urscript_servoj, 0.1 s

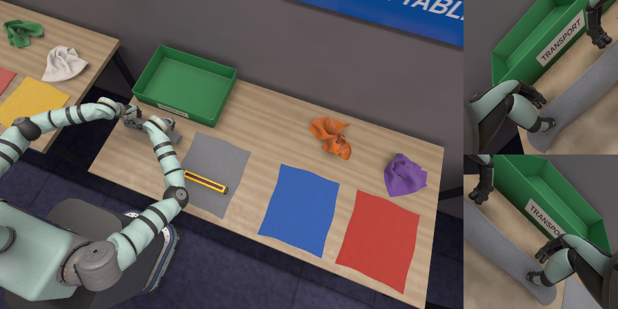R joints 60 27 -44 75 64 -91 76, 599 -89 44, -18 8 -98, 98 0 -18, 28, tips 13 18 105, 18 58 105, 4 59 105. L joints 69 31 -61 74 71 -81 81, 599 77 44, -17 -6 -98, -98 1 17, 29, tips 13 -17 105, 18 -58 105, 4 -59 105. Torso joints 244. Base. Camera 242 -551 1122, 32 13 -94, 37 -93 0
servoj([1.0443, 0.4651, -0.7739, 1.3077, 1.1163, -1.5815, 1.3251]) # right
rq_move(167) # right
set_thumb([0.013, 0.018, 0.105]) # right
set_index([0.018, 0.058, 0.105]) # right
set_middle([0.004, 0.059, 0.105]) # right
servoj([1.1980, 0.5488, -1.0636, 1.2950, 1.2335, -1.4203, 1.4127]) # left
rq_move(164) # left
set_thumb([0.013, -0.017, 0.105]) # left
set_index([0.018, -0.058, 0.105]) # left
set_middle([0.004, -0.059, 0.105]) # left
set_torso([0.244])
set_base([0.000, 0.000, 0.0000])

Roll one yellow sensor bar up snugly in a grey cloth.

servoj([1.0414, 0.4636, -0.7765, 1.3030, 1.1081, -1.5717, 1.3212]) # right
rq_move(174) # right
set_thumb([0.013, 0.021, 0.105]) # right
set_middle([0.004, 0.058, 0.106]) # right
servoj([1.1937, 0.5465, -1.0662, 1.2899, 1.2230, -1.4105, 1.4095]) # left
rq_move(215) # left
set_thumb([0.013, -0.024, 0.104]) # left
